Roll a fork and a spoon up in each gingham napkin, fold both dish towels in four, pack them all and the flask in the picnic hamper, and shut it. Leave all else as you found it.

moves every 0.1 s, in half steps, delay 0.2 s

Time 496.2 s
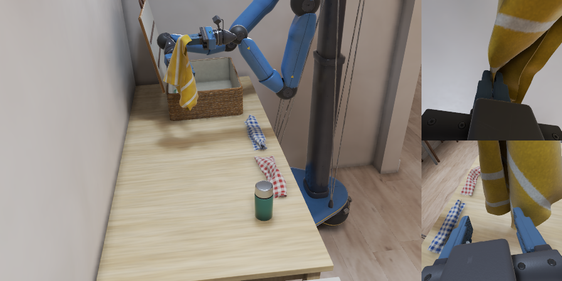C531 R462660650541547422411501454066e511646725 L461614631402499483517527405006e570677642

hold
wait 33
R506502495
R512506492
R515508486500502503500
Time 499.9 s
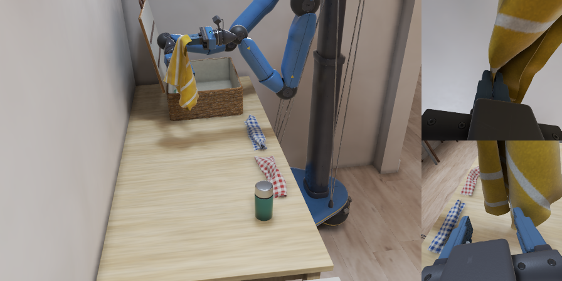C531 R462660650541547422411501454066e511646725 L461614631402499483517527405006e570677642

R512510481
R509512478
R505512476
R501510480
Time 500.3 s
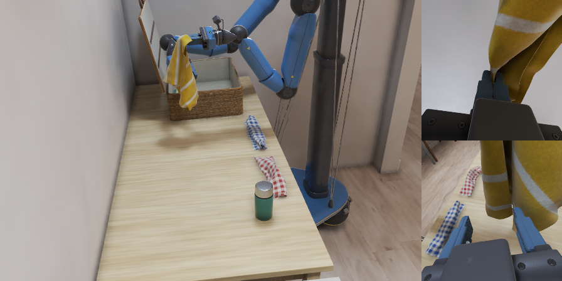C531 R464662647540547421411499455066e513648724 L461614631402499483517527405006e570677642

R499506487
hold
hold
hold
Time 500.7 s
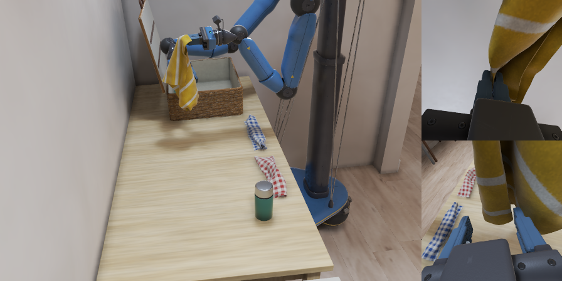C531 R465664643540547421411500455066e513648722 L461614631402499483517527405006e570677642

R501500499
hold
R500500500
hold
hold
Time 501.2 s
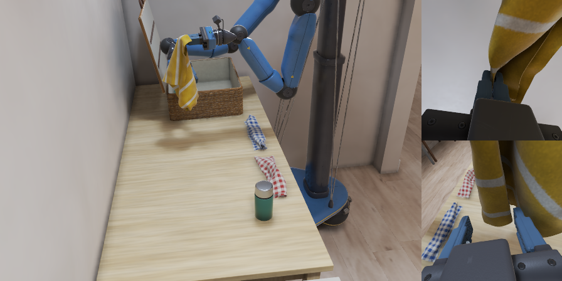C531 R465664643540547421411500455066e513648722 L461614631402499483517527405006e570677642

hold
hold
hold
hold
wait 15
